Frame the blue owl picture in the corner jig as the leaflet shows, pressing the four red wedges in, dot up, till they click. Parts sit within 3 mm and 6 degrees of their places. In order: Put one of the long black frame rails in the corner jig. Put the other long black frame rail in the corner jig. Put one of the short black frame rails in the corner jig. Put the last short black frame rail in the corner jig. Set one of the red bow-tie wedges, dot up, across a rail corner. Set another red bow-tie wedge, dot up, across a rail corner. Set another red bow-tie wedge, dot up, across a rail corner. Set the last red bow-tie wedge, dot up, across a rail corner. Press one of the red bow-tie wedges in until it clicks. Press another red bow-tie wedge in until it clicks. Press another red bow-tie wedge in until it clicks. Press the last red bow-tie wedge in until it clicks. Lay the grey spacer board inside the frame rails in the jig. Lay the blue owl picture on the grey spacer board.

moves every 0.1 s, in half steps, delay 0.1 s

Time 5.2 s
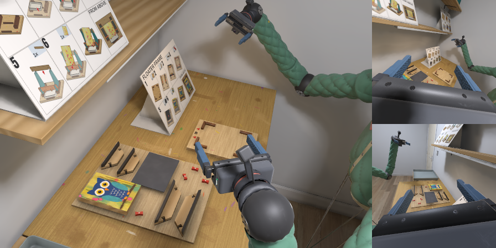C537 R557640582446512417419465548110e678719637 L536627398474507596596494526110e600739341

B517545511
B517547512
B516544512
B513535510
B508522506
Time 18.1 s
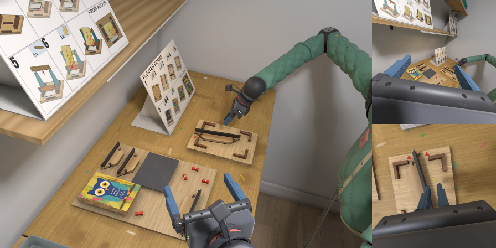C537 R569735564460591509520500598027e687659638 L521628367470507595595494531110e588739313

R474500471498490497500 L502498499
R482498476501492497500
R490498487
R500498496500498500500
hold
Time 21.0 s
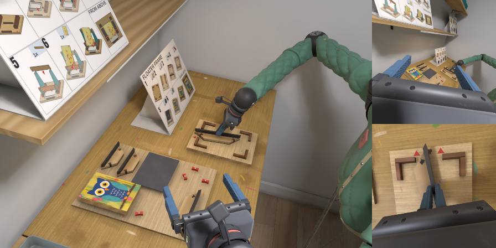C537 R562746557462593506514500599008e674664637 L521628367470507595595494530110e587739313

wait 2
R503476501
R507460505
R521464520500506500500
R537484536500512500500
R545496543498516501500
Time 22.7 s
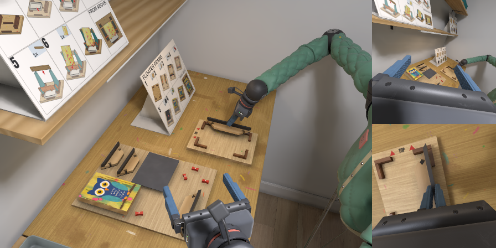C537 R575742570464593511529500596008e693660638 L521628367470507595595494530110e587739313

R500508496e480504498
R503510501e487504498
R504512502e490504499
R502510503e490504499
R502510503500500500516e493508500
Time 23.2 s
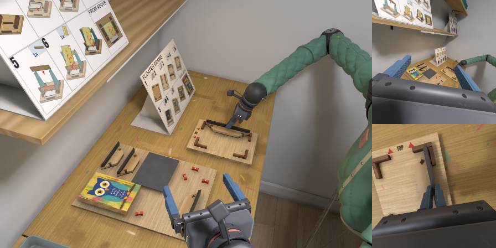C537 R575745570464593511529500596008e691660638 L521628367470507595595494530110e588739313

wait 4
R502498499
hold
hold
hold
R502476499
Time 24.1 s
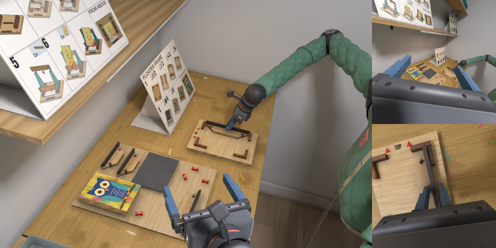C537 R575746570464593511529500596024e691661638 L521628367470507595595494530110e588739313

R498452497500498500510
R483440482501492502500
R467444463500486500518
R449456439500478500500
R443472420500472500500e398504491
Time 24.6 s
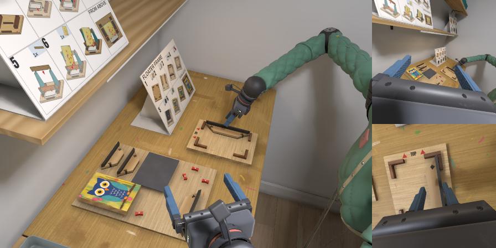C537 R570735565463592508522500598042e688659638 L521628367470507595595494531110e588739313

R451484406501466502500e400504490
R462486397501462502500e405510487
R473490393500458500500e408512484
R479492395500460500500e408508481
R478494393498460501500e404510474
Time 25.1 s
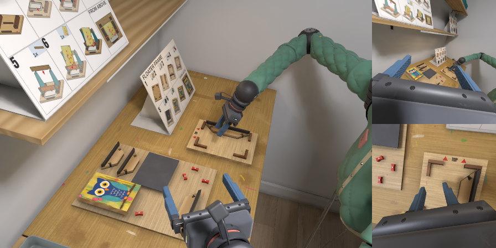C537 R559732540462592496489499599042e665661635 L521628367470507595595494530110e587739313

R477496391498462501500e402510471
R477498391498462501500e399510464
R477498391499462503500e398508459
R475496397499464503500
R474496398498462501500
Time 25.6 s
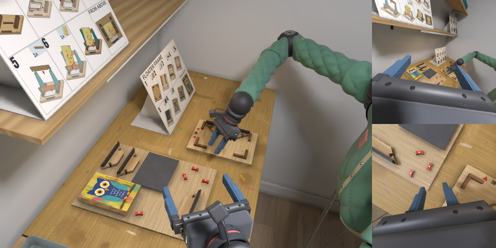C537 R552731511465592483455499589042e640663627 L521628367470507595595494530110e588739313

R474498398498462501500
R471498397498462501500e401504439
R469500398498462501500e405500439
R467500399498462501500
R469504402500460500500
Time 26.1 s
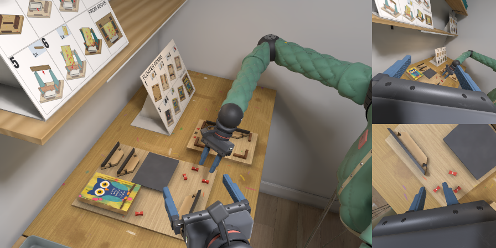C537 R543732483473592471427500569042e615664613 L521628367470507595595494530110e587739313

R472506407498460501500
R475506415498466501500e430510434
R477506428498474501500e439508438
R480508433498478501500e446510441
R481512439498480501500
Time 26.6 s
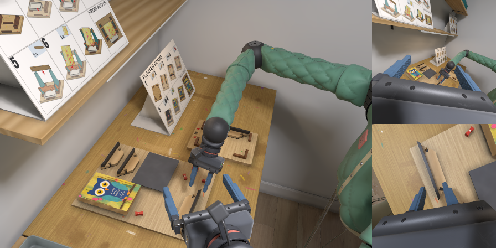C537 R536734461483592464410500544042e596666597 L521628367470507595595494530110e587739313

R484512447500482500500
R489510460500486500500
R497504479
hold
hold
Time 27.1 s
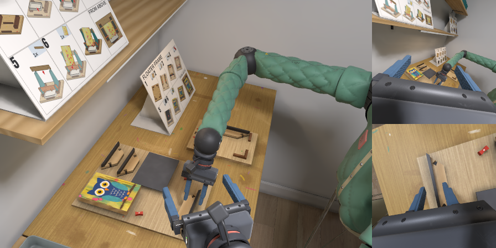C537 R532737450487592462406500533042e587668586 L521628367470507595595494530110e587739313

R501498502
R500502500501498502486
R502516499
R503530498498498501500
R503536498
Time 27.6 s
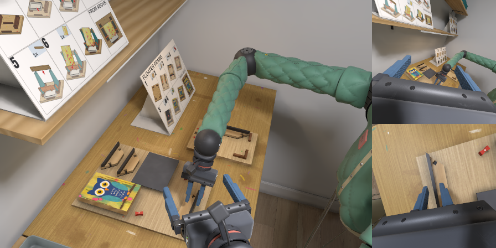C537 R532740450487592462405500532028e587669586 L521628366470507595595494530110e587739313

R503532501
R501526502
R503522501e496510493
R503512498e495508491
Re496506493
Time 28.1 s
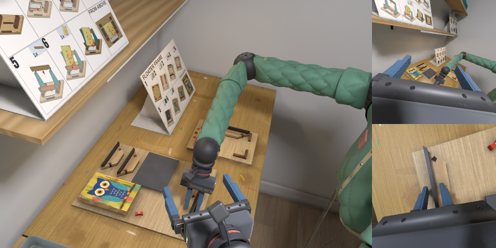C537 R532748450487591461405500531028e587674585 L521628367470507595595494530110e587739313

R503498501
R502498503501500502472
hold
R503496501500500500500
hold
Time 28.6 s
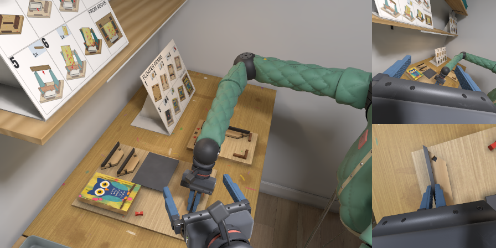C537 R532748450486591462405499531008e587674585 L521628367470507595595494530110e587739313

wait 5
R504496502
hold
R503496501
hold
R503494501
R503474501
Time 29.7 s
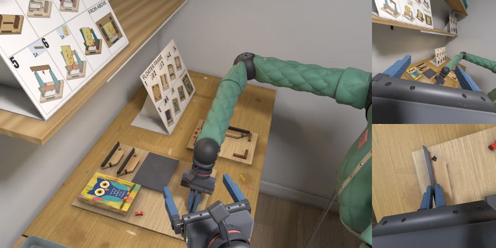C537 R532748449487591462405499531008e587674585 L521628367470507595595494530110e587739313

R503452505500502500500
R509436520500510500500
R517430541500520500500
R528444569500532500500e541472552
R536464590498540501500e560478569
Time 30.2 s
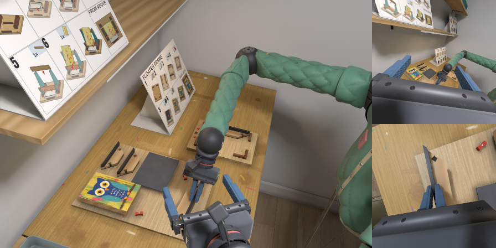C537 R534736453484591463408499538008e590668590 L521628367470507595595494530110e587739313

R538480598498548501500
R537490605500556500500
R536494606500558500500
R535496605500556500500e575504558
R532496604500554500500e574500552
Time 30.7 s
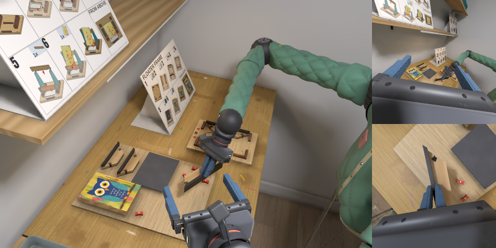C537 R543731479469591473434500575008e609666609 L521628367470507595595494531110e587739313

R527496607502554499500e574504550
R522498612500554500500e575504542
R521502613500556500500e575502542
R523504613500558500500e574506536
R526504610502560499500e566504531
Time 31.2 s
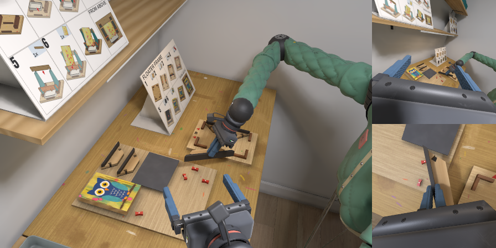C537 R549731508460591491478500598008e631666623 L521628367470507595595494530110e588739313

R534508600500552500500e569506527
R541512585500540500500e569504527
R551518565500532500500e557504518
R554524550502528499500e548510516
R542530529502518499500e530516508
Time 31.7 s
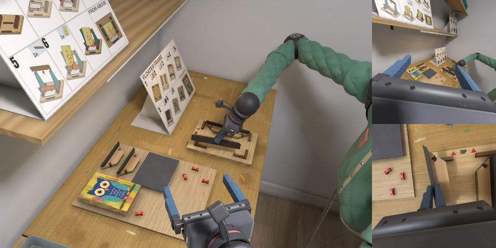C537 R558734531459591508520501598008e650667631 L521628367470507595595494530110e588739313

R524530514
R510520506
hold
hold
hold
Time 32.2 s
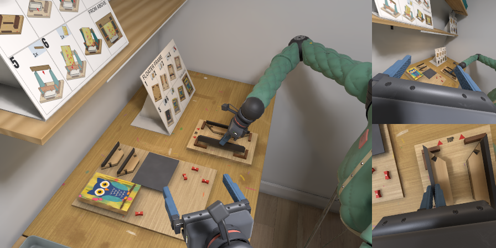C537 R564740536461591512528500596008e655669632 L521628367470507595595494530110e588739313

R503508501
R504518502
R503520501502500499500
R502516499
R502512496
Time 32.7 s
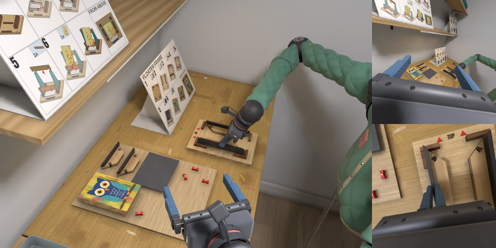C537 R564744535461591512528499596008e655671632 L521628367470507595595494530110e588739313

R501510497499500498516
R502508499499500498500
hold
R502500499
hold
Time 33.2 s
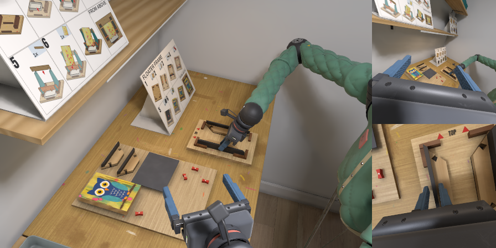C537 R564746535462591512528499596024e654673631 L521628367470507595595494530110e588739313

hold
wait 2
R501474502
R498450501500502500515e492476502
R479438496497512495500e464472493
R453440490493524488512
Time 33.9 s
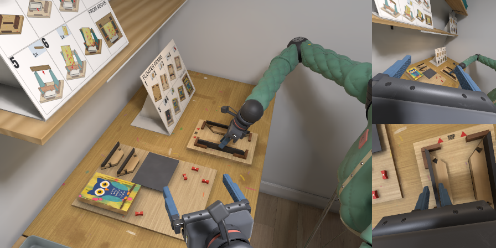C537 R564741535461591513529499596030e654670632 L521628367470507595595494530110e588739313

R426456483490534483500
R408474476489540481500
R401486472483550478500e386508445
R401490472478556478500e398508446
R402492471479554480500
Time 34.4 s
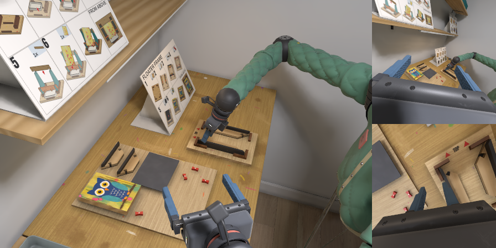C537 R544732530481597512558501582042e632668623 L520628367470507595595494530110e587739313

R401494469480552481500
R401496469478550482500
R400496470476550486500
R394498468474550492500
R396500467474550494500
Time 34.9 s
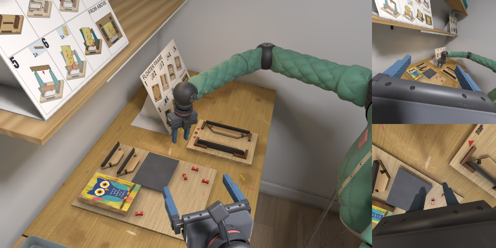C537 R517731522501600496590501544042e610673608 L521628367470507595595494530110e588739313

R393500467470552496500
R396500467471550498500
R400504470471550498500
R405506471474548499500
R418512478480538502500e462524450
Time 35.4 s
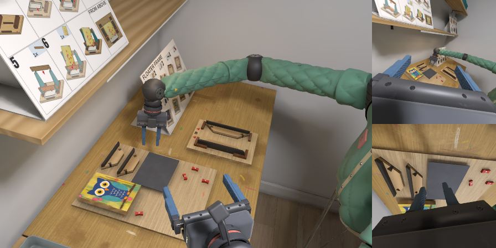C537 R488732512499596471600501499042e598681595 L521628367470507595595494531110e588739313

R426512480484530504500
R438512485487524505500
R456512491490520506500
R475508496493512504500
hold
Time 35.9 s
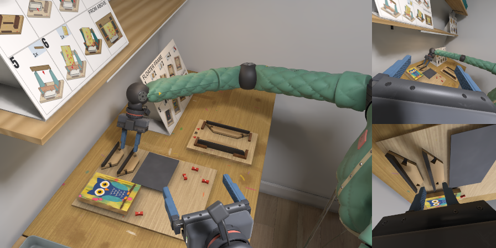C537 R470736507489590458596499472042e591686586 L521628367470507595595494530110e587739313

hold
R504496500501500502500
hold
R503500501501500502486
R503516498
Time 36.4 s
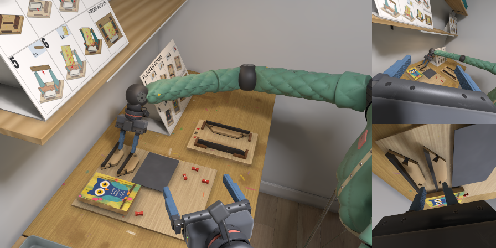C537 R469736507487590458596500471042e591687585 L521628367470507595595494530110e587739313

R504532495500502500500
R503538494
R504534495
R505530497
R504526500
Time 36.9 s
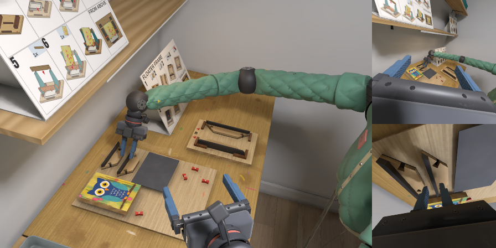C537 R469744506487590458595500470028e591690584 L521628367470507595595494530110e587739313

R503512501
hold
hold
R501498502500500500472
hold
hold
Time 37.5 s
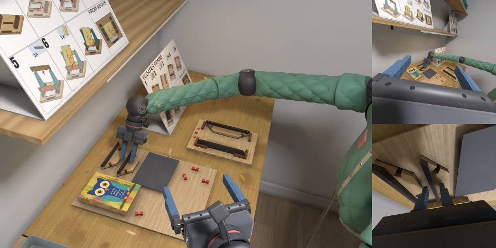C537 R469748506486590458595500470028e592692583 L521628367470507595595494530110e587739313

R503496501
hold
hold
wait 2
R503474501
R506450503501498502500
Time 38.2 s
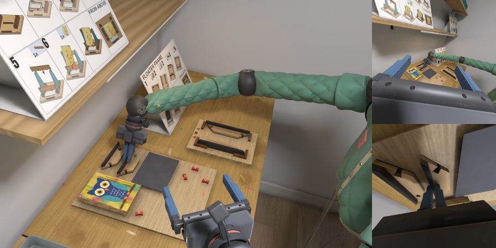C537 R469748505487590458595500470008e591692583 L521628367470507595595494530110e587739313

R525434507501486502500
R550434511500470500500
R578446520499456498500
R597462525499446498500
R603480526499438498500
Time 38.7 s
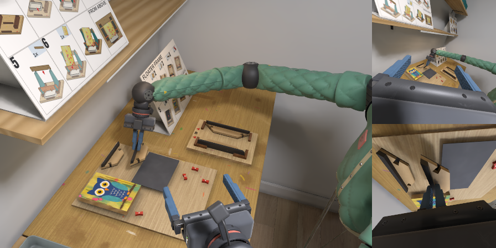C537 R481733508496590457600501493008e595687590 L521628367470507595595494530110e587739313

R597488525499432498500
R596492526501426497500
R597494528501426497500
R605494530502422499500
R609494534500422500500
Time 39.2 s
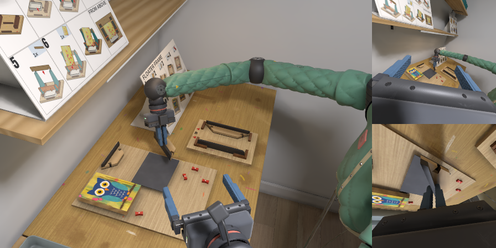C537 R506731515523590463585500553008e603685599 L521628366470507595595494530110e587739313

R613496537499422498500
R611498538501422497500
R610496536501422497500e520462528
R609496537501422497500e519432533
R610496539501422497500e520414535
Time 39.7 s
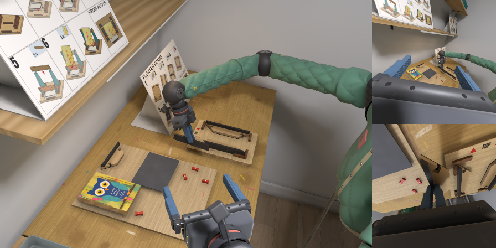C537 R534731524541590487530500595008e611680608 L521628367470507595595494530110e587739313

R608498540501422497500e523418533
R606498541500422500500e526420529
R603500540500422500500e533436529
R600500537501422497500e535466526
R591500533501424497500e533478521
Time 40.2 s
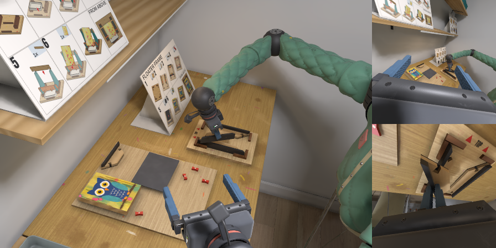C537 R561731534539590517462499592008e620659618 L521628367470507595595494530110e588739313

R583500533501426497500e529458518
R576500528500432500500e531456517
R577500525500442500500
R582504527500452500500
R572508525502452499500
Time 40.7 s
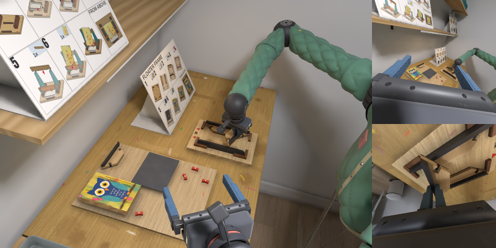C537 R582732541523590538416499554008e632650624 L521628366470507595595494530110e587739313

R560514521501452497500
R542522513499466498500
R523528508
R511520503
hold
